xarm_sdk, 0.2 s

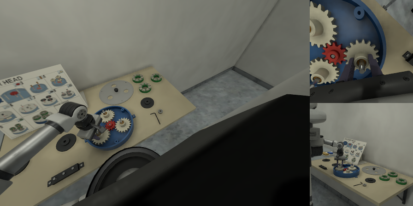R 562 132 58, 0 1 -100, -80 60 0, 35. Base. Camera 236 -35 604, 54 -29 -79, -47 -88 0
arm.set_servo_cartesian([562.1, 132.4, 57.6, 179.9, 0.3, -126.9])
arm.set_gripper_position(270)
base.move(0.0, 0.0, 0.0)

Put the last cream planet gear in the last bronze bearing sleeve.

arm.set_servo_cartesian([562.2, 132.6, 55.3, 179.9, 0.3, -126.9])
arm.set_gripper_position(0)
base.move(0.1, 0.0, 0.0)
